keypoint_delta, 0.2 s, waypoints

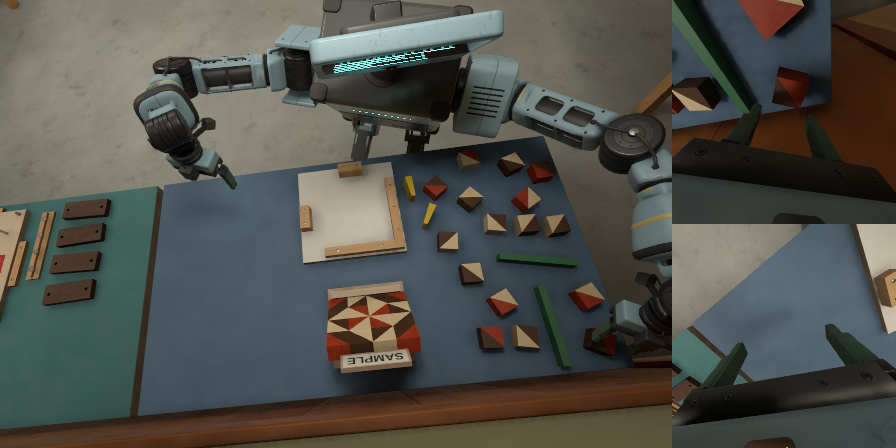R -395 766 459, 0 100 1, 96 0 -27, 110. L 533 854 56, -11 96 -27, 92 0 -40, 61. Base. Camera 937, -8 92 39, 100 9 0

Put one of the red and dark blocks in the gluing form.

R500500500 L501506499499500498499500498 B500500500
